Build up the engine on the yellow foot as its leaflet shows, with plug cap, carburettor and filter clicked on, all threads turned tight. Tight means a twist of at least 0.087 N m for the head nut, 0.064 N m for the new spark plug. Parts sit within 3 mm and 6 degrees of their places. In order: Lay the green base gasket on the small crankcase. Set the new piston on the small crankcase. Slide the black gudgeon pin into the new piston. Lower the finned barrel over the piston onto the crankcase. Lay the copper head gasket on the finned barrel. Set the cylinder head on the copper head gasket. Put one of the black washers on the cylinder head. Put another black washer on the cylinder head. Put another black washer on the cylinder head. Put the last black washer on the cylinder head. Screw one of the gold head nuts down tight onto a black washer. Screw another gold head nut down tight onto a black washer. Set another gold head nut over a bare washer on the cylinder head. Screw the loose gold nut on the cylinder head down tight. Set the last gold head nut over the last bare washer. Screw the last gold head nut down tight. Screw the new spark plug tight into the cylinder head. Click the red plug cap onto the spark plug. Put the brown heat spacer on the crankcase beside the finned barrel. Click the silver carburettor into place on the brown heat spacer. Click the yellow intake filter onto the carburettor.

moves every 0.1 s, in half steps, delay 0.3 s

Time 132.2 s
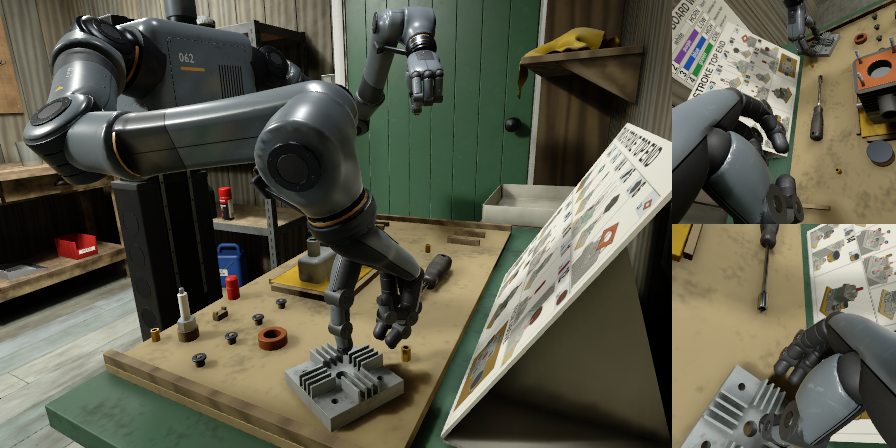C515 R502558348485598490583517554040t517519623i526575625m506575624r487540567e415504383 L542503471500600499500501600010t518472607i526435609m506456575r487460567e513504563

R498522499
R500522500
R499520502
R499514502
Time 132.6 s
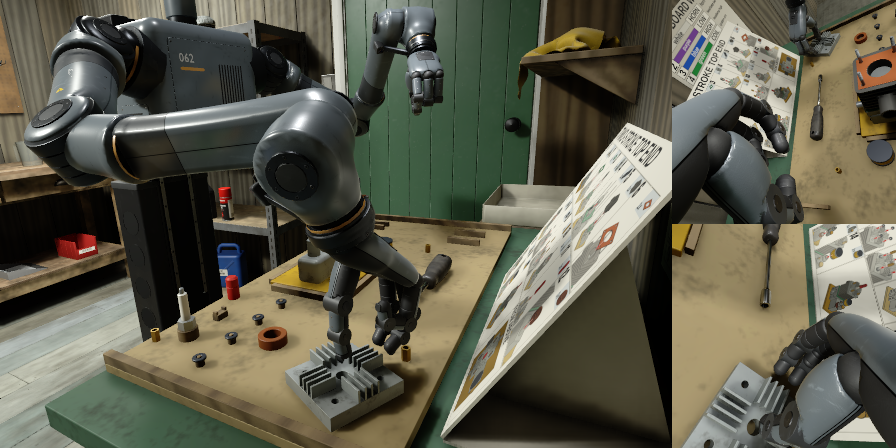C515 R501561348485598490583518553040t517519623i526575625m506575624r487540567e415505383 L542503471500600499500501600010t518472607i526435609m506456575r487460567e513504563

R500506500
hold
hold
R500500500t500503500i500497500m500498500
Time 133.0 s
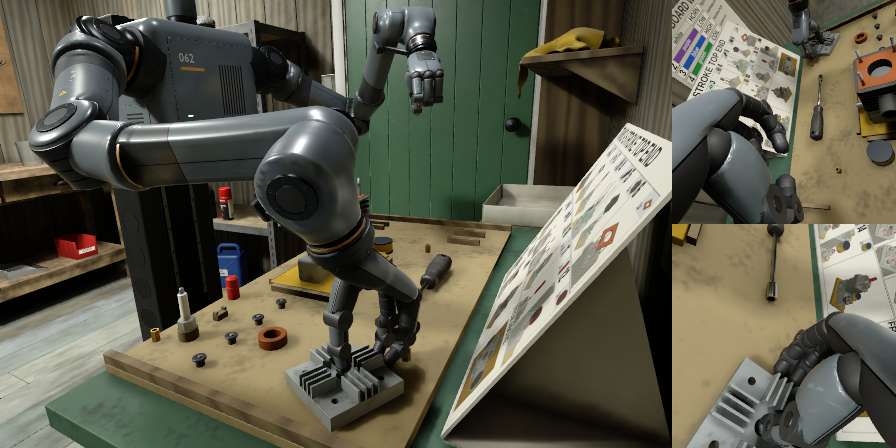C515 R501564348485598490583518553040t517519623i526575625m506575624r487540567e416506384 L542503471500600500500500600010t518472607i526435609m506456575r487460567e513504563

Rt500505500i500495500m500495500
hold
Rt500504500i500495500m500495500
Rt500504500i500495500m500495500
Ri500499500m500498500
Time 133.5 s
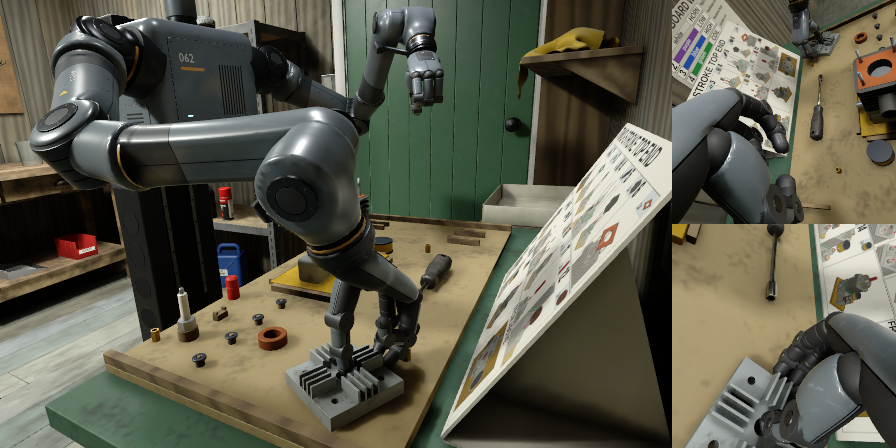C515 R501564348486598490583518553033t517522623i526571625m506572624r487540567e416506384 L542503471500600500500500600010t518472607i526435609m506456575r487460567e513504563

Rt500501500i500501500m500501500
Rt501513497i499493498m500494498r500500499
Rt503526491i499485496m500486495r500500497
Rt504535485i498479493m500481492
Rr500500497
Rt504535485i498480493m500481492r500500497
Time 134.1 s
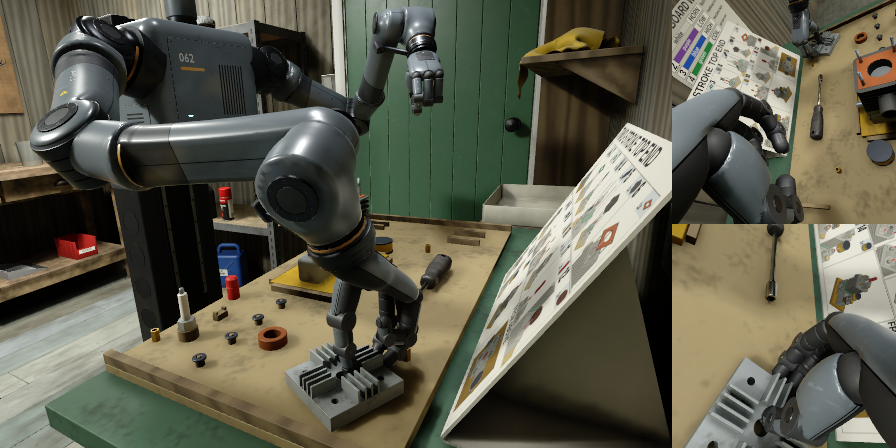C515 R501564348486598490583517554026t517526623i526569625m506569625r487540567e416506384 L542503471500600500500500600010t518472607i526435609m506456575r487460567e513504563

Rr500500497
Rr500500497
hold
R500498500r500501497
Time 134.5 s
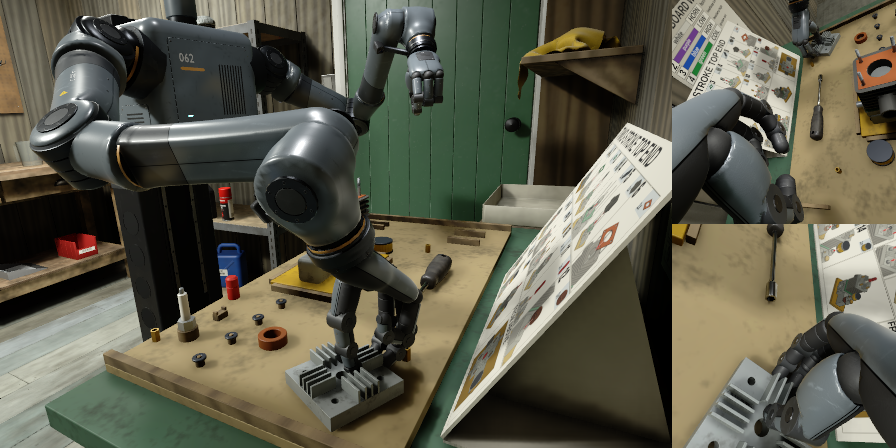C515 R501564348486599490583517554023t517528623i525567624m506567624r487540562e416506384 L542503471500600500500500600010t518472607i526435609m506456575r487460567e513504563

R500492500
R500484504
R499466522r500501498
R499450541
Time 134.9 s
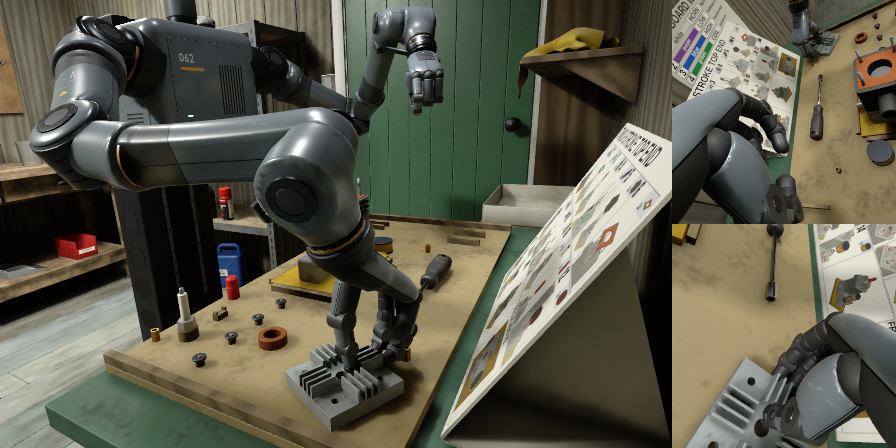C515 R501564348486599490583517554023t517528623i525567624m506567624r487541559e416506384 L542503471500600500500500600010t518472607i526435609m506456575r487460567e513504563

R499436565
R498432581502498501500
R497432589502492501500
R498432591502488501500 L499500502
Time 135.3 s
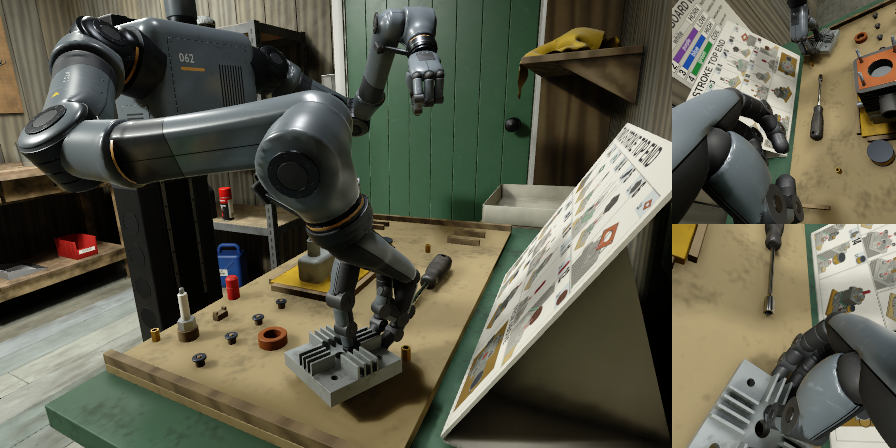C515 R501559352486599490583517553023t516528623i525566624m506567624r487542557e412506383 L542503471500600500500500600010t518472607i526435609m506456575r487460567e513504563

R498432591500484500500
R496430591499482502500
R497432593501482503500
R497434593502482501500
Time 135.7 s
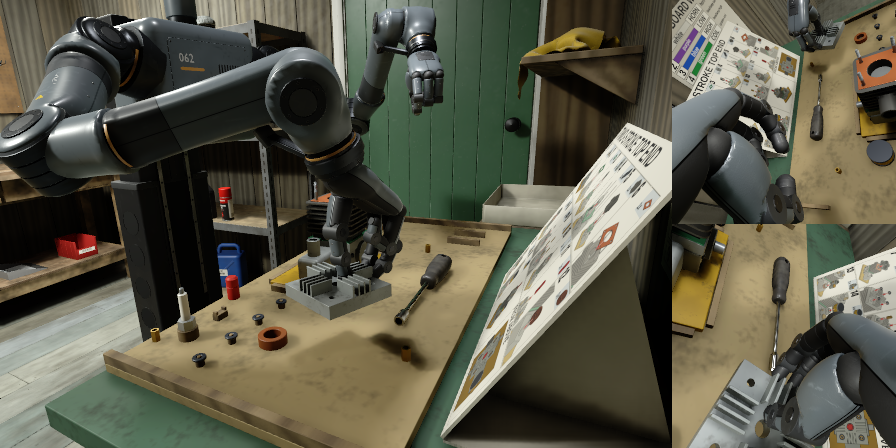C515 R501543373487599490579517559022t516528623i525566624m506567624r487542556e406507382 L542503471500600500500500600010t518472607i526435609m506456575r487460567e513504563

R498438596502480501500
R500440597500480500500e527488499
R498448600500482500500e532488502
R498456605501482503500
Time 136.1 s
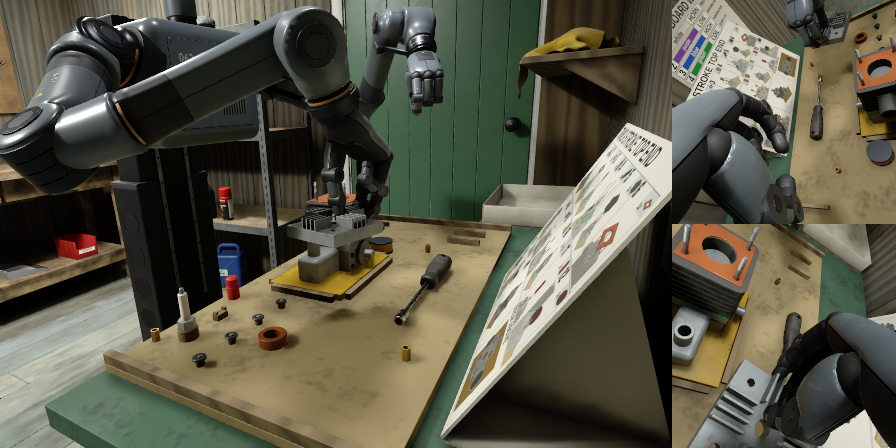C515 R500529393488599488571517569022t516528623i525566624m506567624r487542556e408506382 L542503471500600500500500600010t518472607i526435609m506456575r487460567e513504563

R499468607501482503500
R501480608500482500500
R503494605500484500500
R502504597500486500500
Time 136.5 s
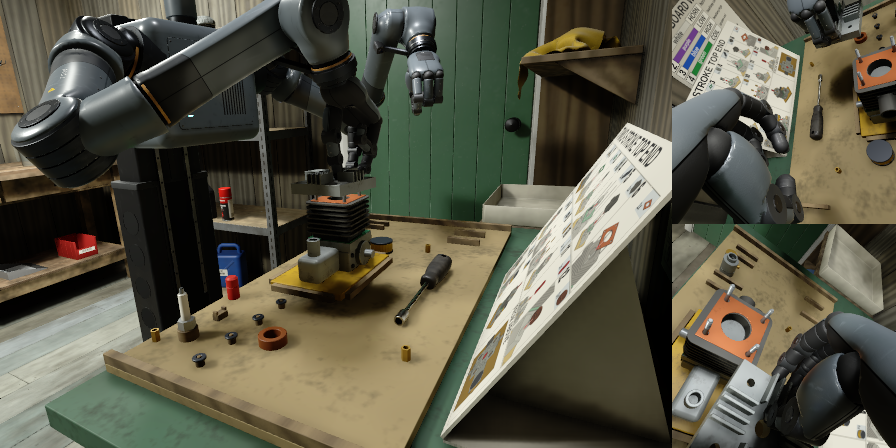C515 R500520411490599486562517577022t516528623i525566624m506567624r487542556e413505383 L542503471500600500500500600010t518472607i526435609m506456575r487460567e513504563

R502508573500490500500
R501508547
R499504522500498500500
R499500506
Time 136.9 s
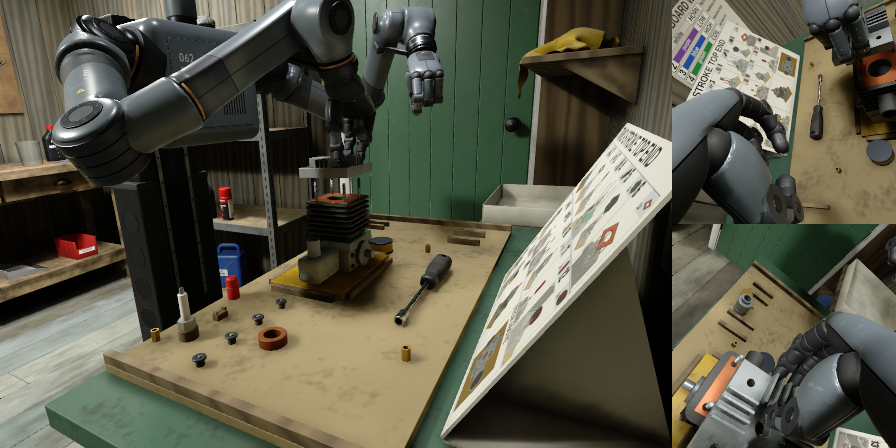C515 R501519434491598485552517584022t516528623i525566624m506567624r487542556e422506387 L542503471500600500500500600010t518472607i526435609m506456575r487460567e513504563

hold
hold
hold
R498500499504504502500
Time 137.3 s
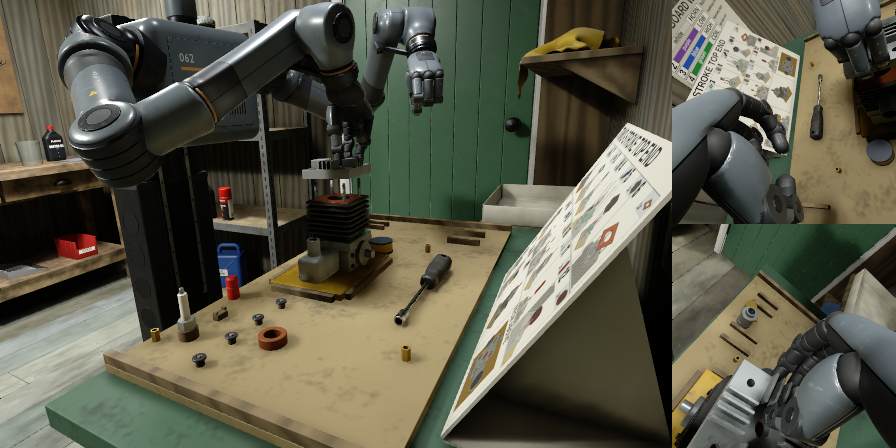C515 R501520440492598485550517585022t516528623i525566624m506567624r487542556e425507389 L542503471500600500500500600010t518472607i526435609m506456575r487460567e513504563

R498502499507506503500
R498506499
R500506500
R500508500
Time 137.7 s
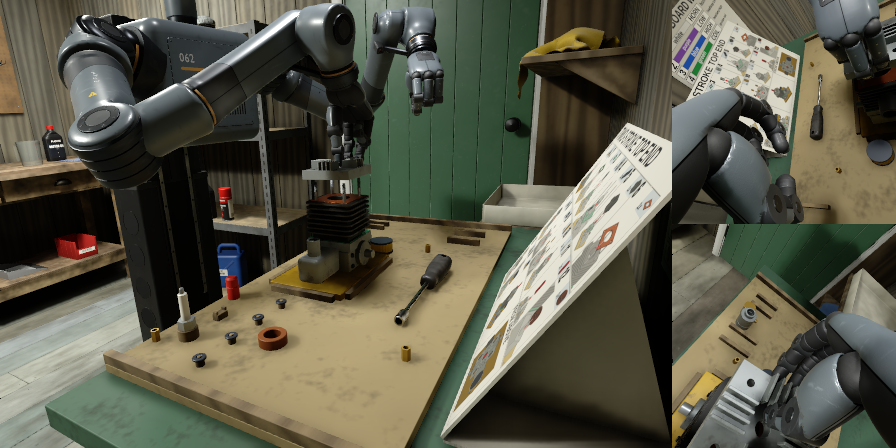C515 R501521440491599487551516584022t516528623i525566624m506567624r487542556e424507389 L542503471500600499500501600010t518472607i526435609m506456575r487460567e513504563

R500508500
R499510502
R499508502
R499508502
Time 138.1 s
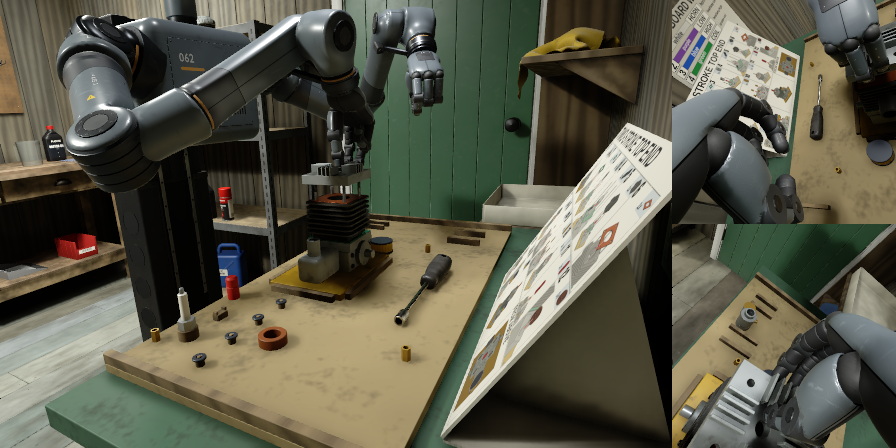C515 R501523440490599489552515584022t516528623i525566624m506567624r487542556e423508389 L542503471500600500500500600010t518472607i526435609m506456575r487460567e513504563

R500508500
R498510499
R498508499
R499508502
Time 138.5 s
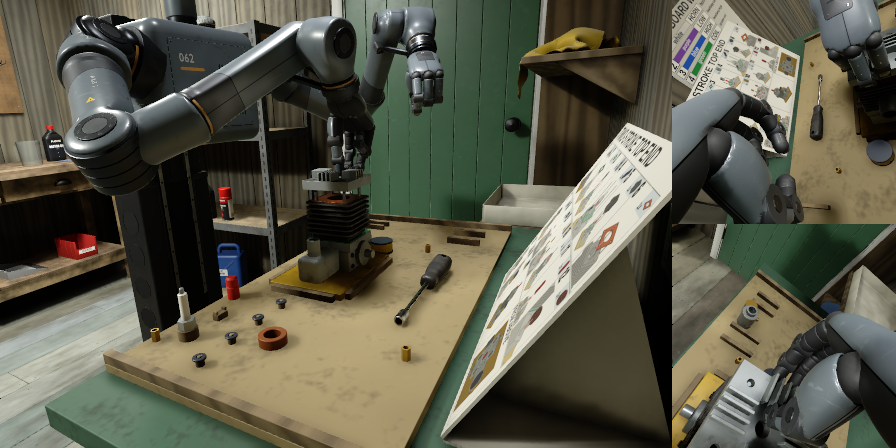C515 R501526440490599489552515584022t516528623i525566624m506567624r487542556e422509389 L542503471500600500500500600010t518472607i526435609m506456575r487460567e513504563

R500508500
R500508500
R500508500
R499510502
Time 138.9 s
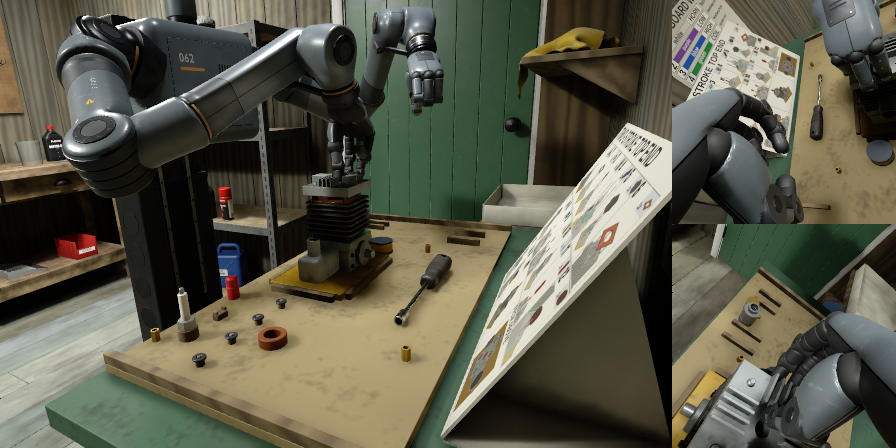C515 R501528440490599489552515584022t516528623i525566624m506567624r487542556e422510389 L542503471500600500500500600010t518472607i526435609m506456575r487460567e513504563

R497508501
R497504501
hold
R500498500
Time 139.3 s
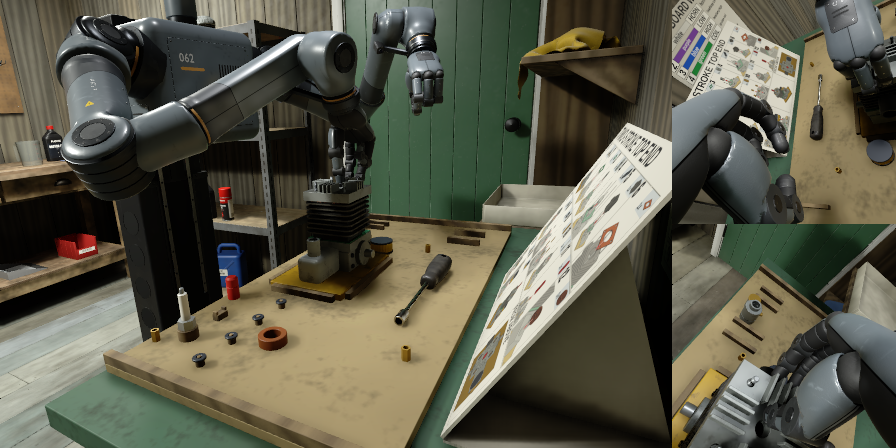C515 R501530440490599489552515584022t516528623i525566624m506567624r487542556e421511390 L542503471500600500500500600010t518472607i526435609m506456575r487460567e513504563

Rt506535484i499482494r500501500
hold
hold
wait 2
Rt505533486m500483493
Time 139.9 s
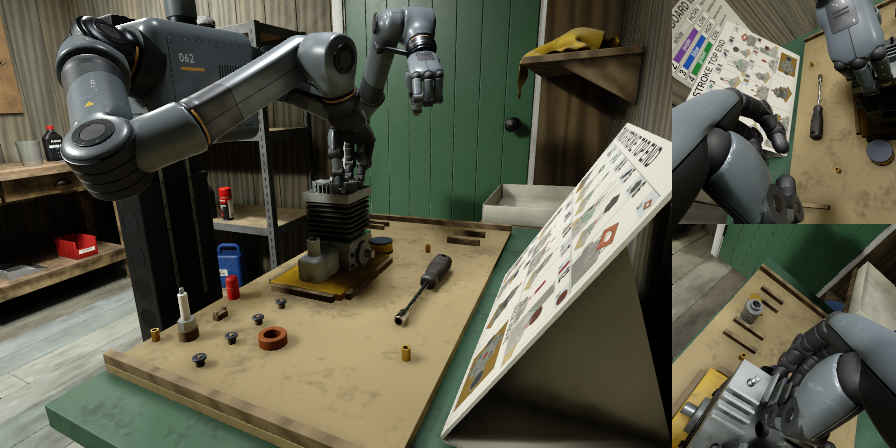C515 R501530440490599489552515584022t517528623i525566624m506567624r486543556e421511390 L542503471500600500500500600010t518472607i526435609m506456575r487460567e513504563

R500500500500500500500t502517495i499491498m500491497
Rt500499500i500501500m500499500
Rm500501500
R498500499t500499500i500502500m500502500
Rt500499500i500502500m500502500
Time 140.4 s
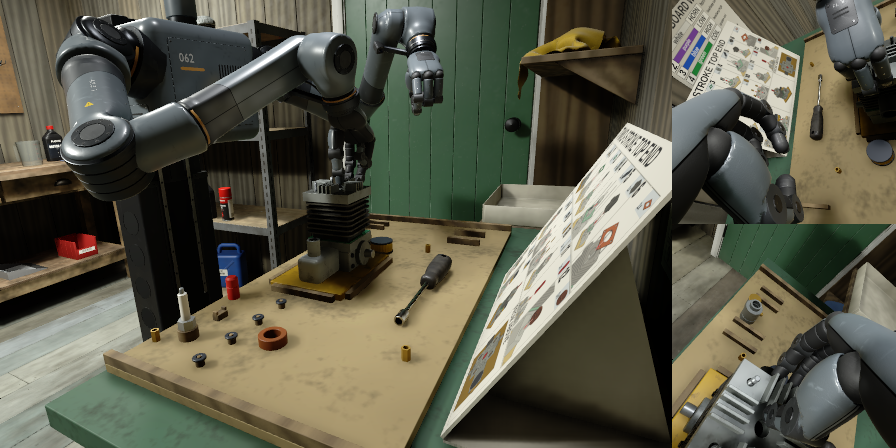C515 R501530440490599489552514584025t517526623i525567624m506568624r486543556e420511390 L542503471500600500500501600010t518472607i526435609m506456575r487460567e513504563

Rt500498500i500503500m500503500
Rt500494500i501506500m500505500r500498504
Rt500495500i500504500m500504500r500499505
Rt500497500i500501500m500501500r500499505
Rr500499506
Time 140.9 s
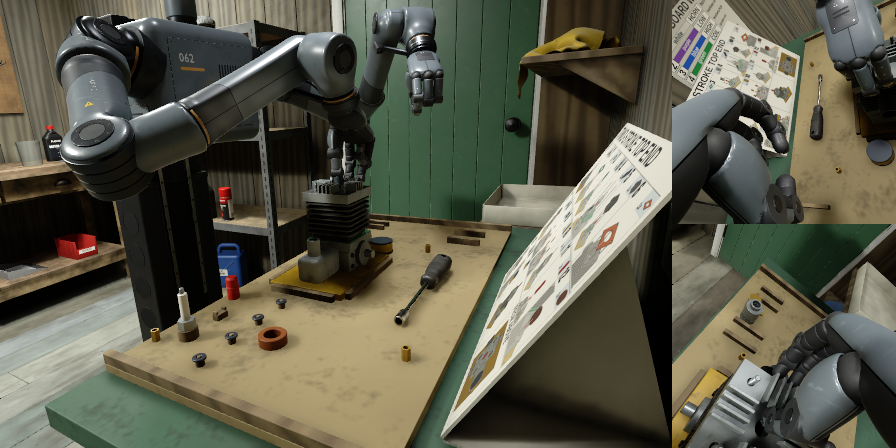C515 R501530440490599489552515584031t517524623i526571625m506571625r486543556e420511389 L542503471500600500500500600010t518472607i526435609m506456575r487460567e513504563

R500498500
R500494500r500499504
R500486500
R499480502
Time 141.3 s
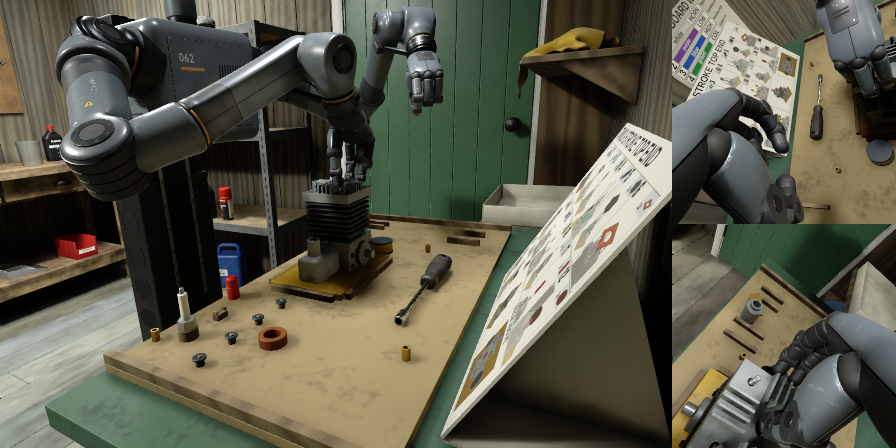C515 R501530440490599489552515584037t517520623i526573625m506574625r487541563e420511389 L542503471500600500500500600010t518472607i526435609m506456575r487460567e513504563

R499480502
R500482500
R500488500
hold
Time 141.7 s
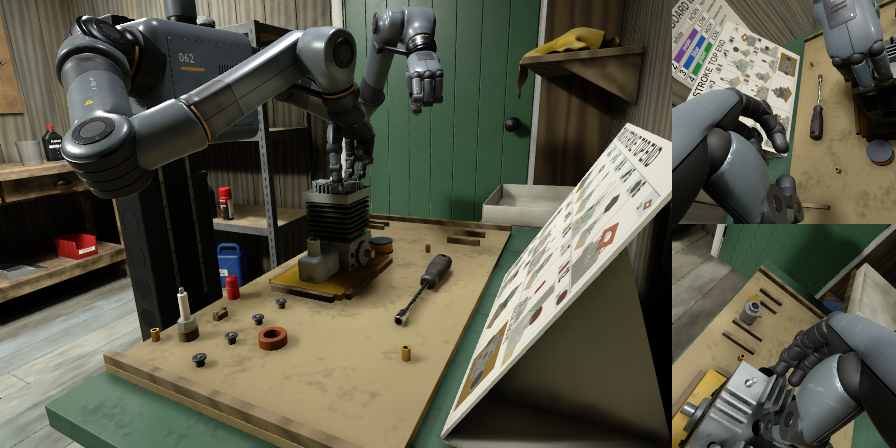C515 R501527440490599489552515584037t517520623i526573625m506573625r487540567e422510389 L542503471500600500500500600010t518472607i526435609m506456575r487460567e513504563

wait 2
R500498500
R500494500e500494500 Le497496501
R500488500e500488500 L500502500e494492504
R500482500e500482500 Le493490506
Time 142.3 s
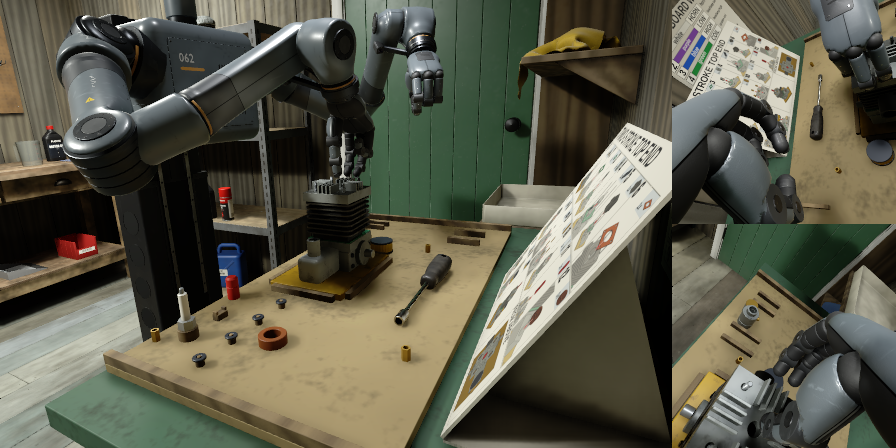C515 R501525440490599489552515584037t517520623i526573625m506573625r487540567e422509389 L542503471500600500500500600010t518472607i526435609m506456575r487460567e513504563

R500476500e500476500 Le490488507
R500470500e498470499 Le489484506
R498466499e498466499 Le488480508
R498464499e498464499 Le487478509
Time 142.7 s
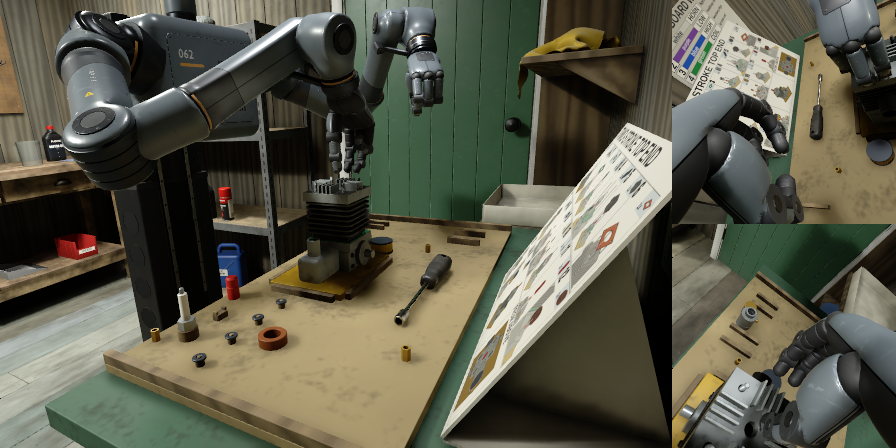C515 R501523440490599489552515584037t517520623i526573625m506573625r487540567e422507389 L542504471500600500500500600010t518472607i526435609m506456575r487460567e512503564

R500462500e500462500 Le485476509
R500460500e500460500 Le485474509
R500458500e500458500 Le485474509
R500456500e500458500 Le485474509
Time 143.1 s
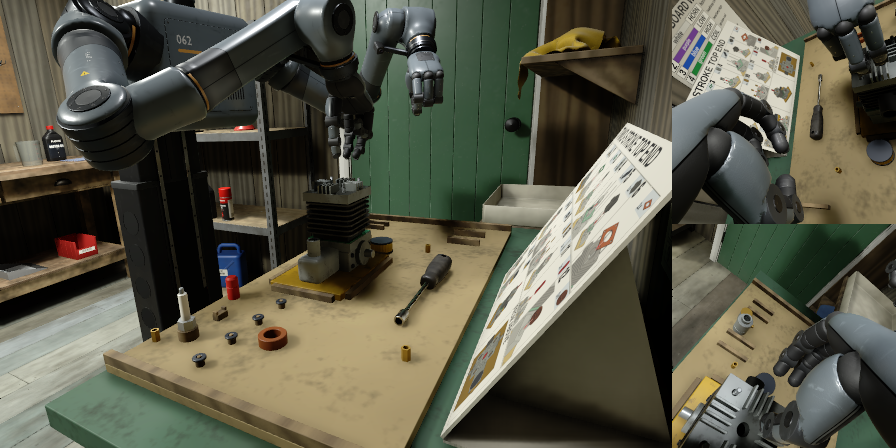C515 R501515440490599489552515584037t517520623i526573625m506573625r487540567e422498389 L542503471500600500500500600010t518472607i526435609m506456575r487460567e509498566

R500456500e500458500 Le485474509
R499458502e500460500 Le486472507
R500462500e499460502 Le486472507
R500466500e497462501 Le487472505
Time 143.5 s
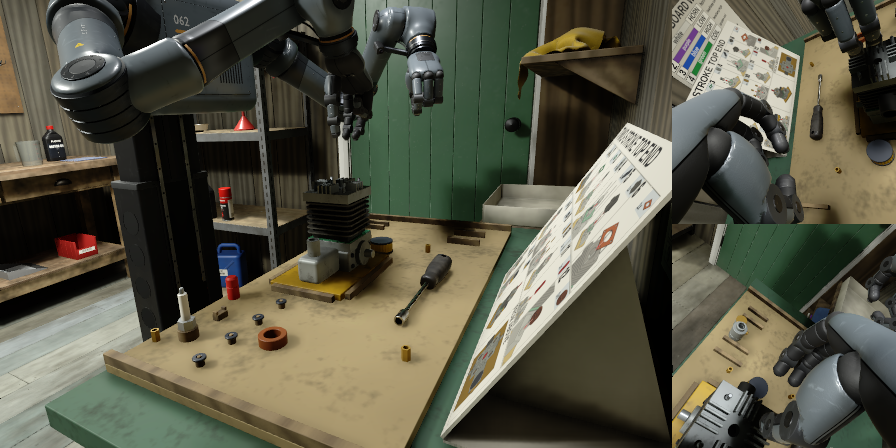C515 R501505440490599489552515584037t517520623i526573625m506573625r487540567e422489389 L542504471500600499500501600010t518472607i526435609m506456575r487460567e506492567

R500470500e497466501 Le487476505
R500474500e498474499 L499498502e489482504
R500478500e500480500 Le492486503
R500484500e500486500
